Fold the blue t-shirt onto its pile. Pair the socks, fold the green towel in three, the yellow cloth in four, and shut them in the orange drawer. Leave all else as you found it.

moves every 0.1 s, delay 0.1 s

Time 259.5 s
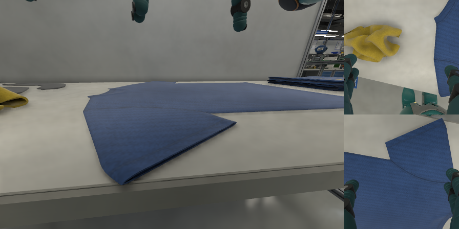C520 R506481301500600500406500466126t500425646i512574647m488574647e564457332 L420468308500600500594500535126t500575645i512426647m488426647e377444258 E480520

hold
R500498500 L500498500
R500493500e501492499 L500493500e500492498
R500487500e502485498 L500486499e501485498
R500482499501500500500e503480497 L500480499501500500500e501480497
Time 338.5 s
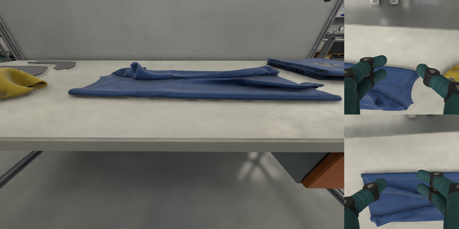C532 R558484306500600500400500500045t500468646i512530647m488531647e622447274 L443485301501600500400501500044t500531646i512470647m488470647e375442274 E500532

L501501506500508500500
L502501511500516500500
L503501513500518500500
L503501514500518500500
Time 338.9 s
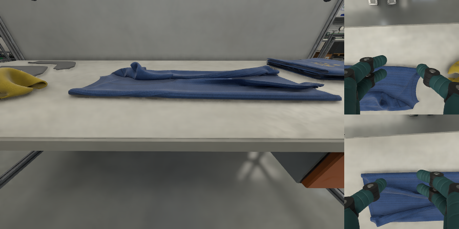C532 R558485306500600500400500500045t500468646i512530647m488531647e622447274 L444485303501600500401501512044t500531646i512470647m488470647e376443276 E500532

L502502514501519500500
L502503513501519500500
L503503513500518500500
L503503514500518500500
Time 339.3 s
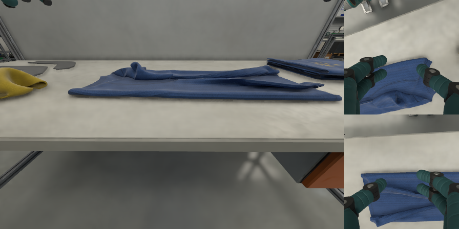C532 R558485306500600500400500500045t500468646i512530647m488531647e622447274 L445486309501600500408501539044t500531646i512470647m488470647e379446280 E500532

L503503513501519500500
L503503513501519500500
L503503514500518501500
L503503514500518501500
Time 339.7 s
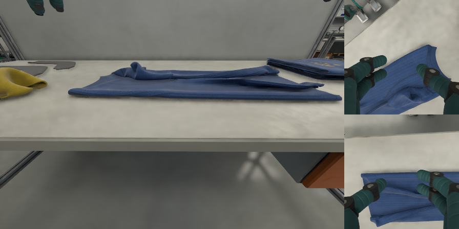C532 R558485306500600500400500500045t500468646i512530647m488531647e622447274 L446487315501600500423501564044t500531646i512470647m488470647e382448283 E500532

L504504514501518500500
L503504513501518500500
L503504513500519500500
L503504514500519500500e507495505
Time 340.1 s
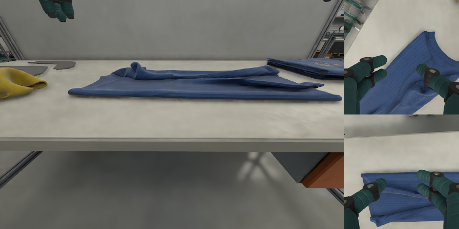C532 R558485306500600500400500500045t500468646i512530647m488531647e622447274 L447488321500600500443500582044t500531646i512470647m488470647e385450287 E500532

L504504514501518500500e505492503
L504503514501518500500e507496505
L504505514500519500500
L504504514500519500500
